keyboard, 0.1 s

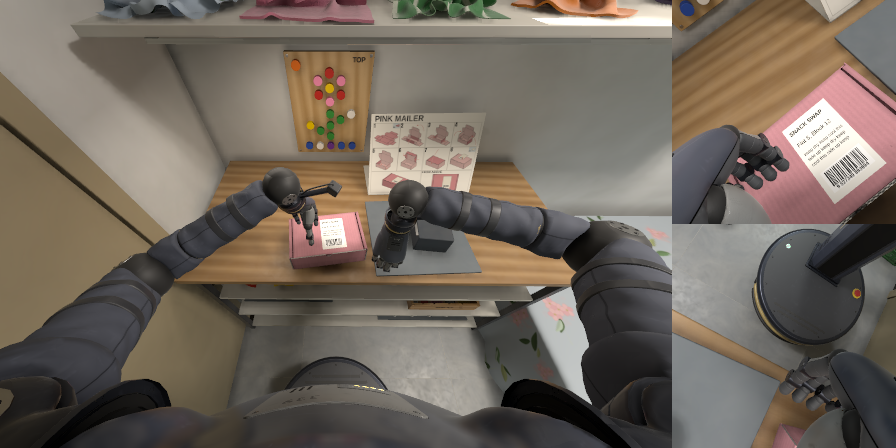R 153 531 329, 7 80 59, -13 60 -79, 72, tips 15 3 124, 21 90 125, 4 91 125, -13 91 122, -27 90 108. L -67 519 371, 12 95 -29, -1 -29 -96, 69, tips 15 -4 125, 21 -89 126, 4 -88 126, -12 -87 122, -28 -83 111. Base. Head 0 53. Camera 1449, 0 80 61, 100 0 0

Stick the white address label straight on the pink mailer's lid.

R> d16 r13 k2 e3 L> a22 r7 i1 j2 z3 little -1 -1 0
